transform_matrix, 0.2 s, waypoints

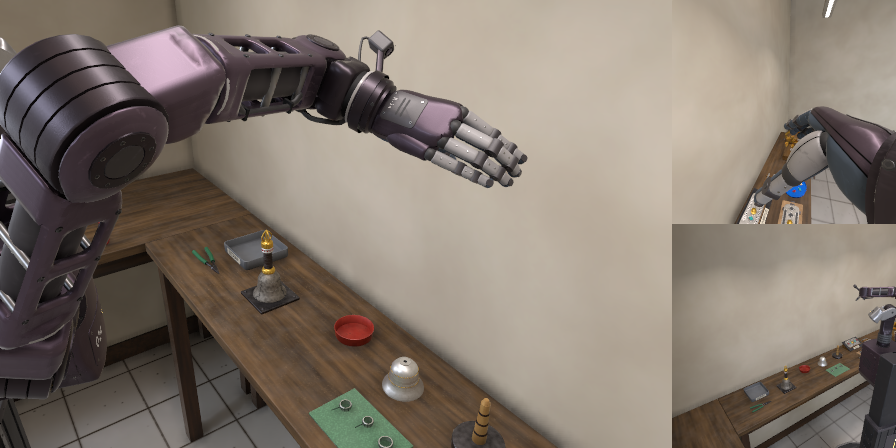R 558 -224 578, 74 -9 -67, 16 -94 30, 81, tips 13 -10 103, 18 89 104, 3 90 105, -11 90 102, -24 88 86. Base. Camera 241 -670 768, 29 84 -46, 95 -32 1
matrix: 0.653 0.159 0.740 0.558 0.329 -0.940 -0.089 -0.224 0.682 0.301 -0.666 0.578; gripper: 0.081; thumb: 0.013 -0.010 0.103; index: 0.018 0.089 0.104; middle: 0.003 0.090 0.105; ring: -0.011 0.090 0.102; little: -0.024 0.088 0.086
base: 0.000 0.000 0.000

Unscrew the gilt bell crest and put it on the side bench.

matrix: 0.654 0.158 0.740 0.559 0.328 -0.941 -0.089 -0.222 0.682 0.301 -0.667 0.578
base: 0.003 0.049 0.077
